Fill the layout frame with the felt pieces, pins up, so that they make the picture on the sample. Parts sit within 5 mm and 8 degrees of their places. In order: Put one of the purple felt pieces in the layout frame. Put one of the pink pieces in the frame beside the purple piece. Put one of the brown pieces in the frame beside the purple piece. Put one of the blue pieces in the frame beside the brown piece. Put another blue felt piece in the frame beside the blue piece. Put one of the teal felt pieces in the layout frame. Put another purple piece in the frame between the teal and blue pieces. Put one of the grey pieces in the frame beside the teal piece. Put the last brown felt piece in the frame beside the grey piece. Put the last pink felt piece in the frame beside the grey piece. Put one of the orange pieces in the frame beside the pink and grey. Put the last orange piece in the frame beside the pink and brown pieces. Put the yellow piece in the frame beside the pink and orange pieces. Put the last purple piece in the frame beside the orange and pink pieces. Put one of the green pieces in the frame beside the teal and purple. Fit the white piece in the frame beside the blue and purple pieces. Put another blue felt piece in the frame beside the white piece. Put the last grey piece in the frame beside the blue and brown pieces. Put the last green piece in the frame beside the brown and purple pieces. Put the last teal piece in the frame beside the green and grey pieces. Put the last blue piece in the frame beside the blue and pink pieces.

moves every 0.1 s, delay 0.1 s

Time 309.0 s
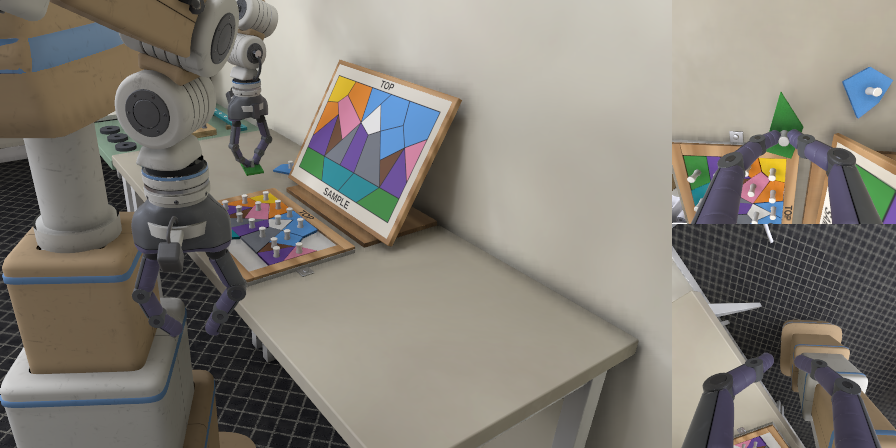C527 R467593376500600500400500492023t500480646i500520646e458497329 L458613550499600501577500563005t500511646i500489647e436513589

L506498452500496500500
L505497450500496500500
L505497448500496500500
L505498447500496500500
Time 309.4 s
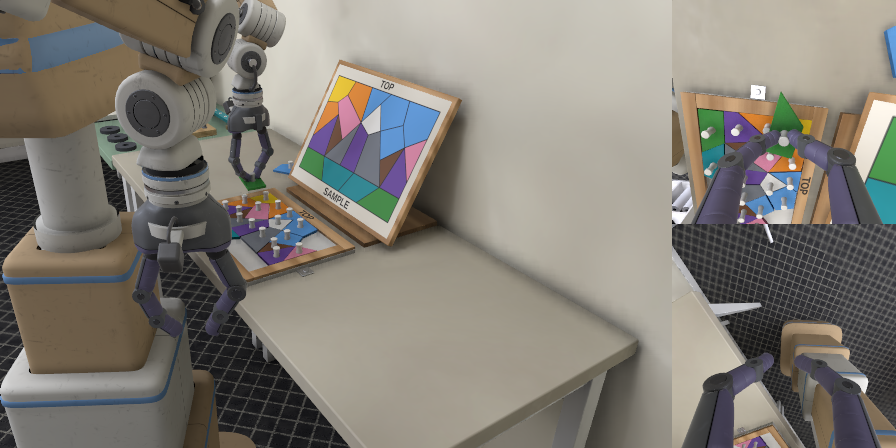C527 R467593376500600500400500492023t500480646i500520646e458497329 L461612529499600501573500568005t500511646i500489647e451519576

L505498449500496500500e531502451
L505499450500496500500e529496449
L504499451500496500500
L502499449499496500500e519497446
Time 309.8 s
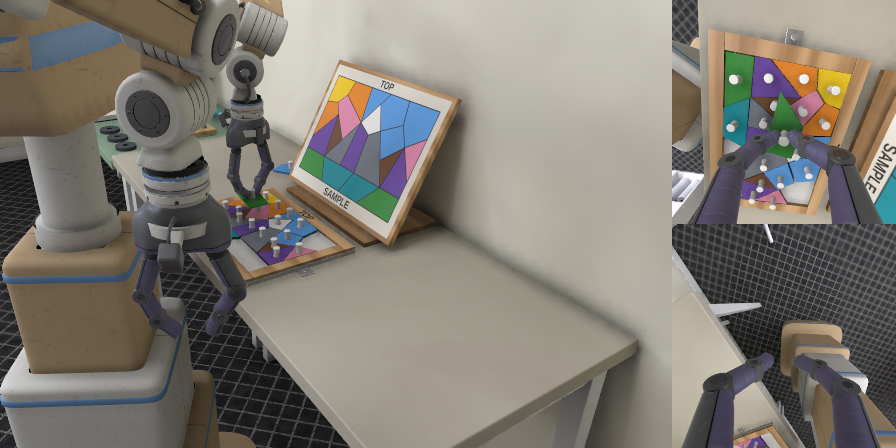C527 R467593375500600500400500492023t500480646i500520646e458497329 L464612507499600501569500572005t500511646i500489647e465521555

L503498449499496500500
L505498449500496500500
L504500454500497500500
L503501459499497499500
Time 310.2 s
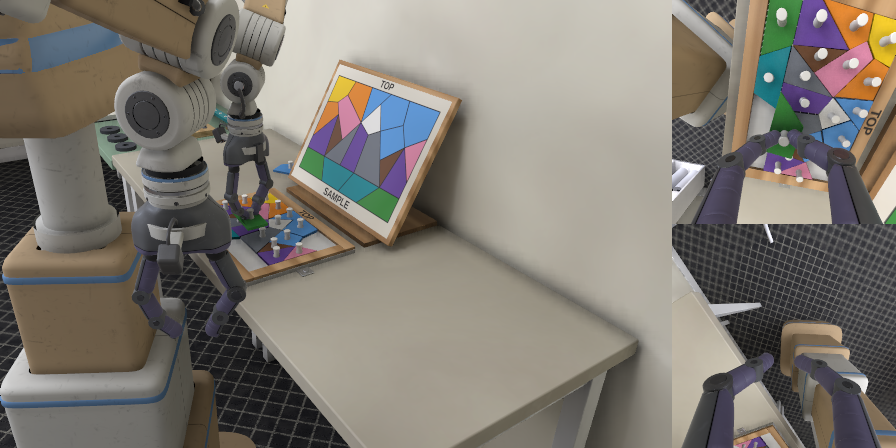C527 R467593375500600500400500492023t500480646i500520646e458497329 L466612485498600501565500576005t500511646i500489647e471521532

L502501468499497499500
L502501476
L501503484
L500505491
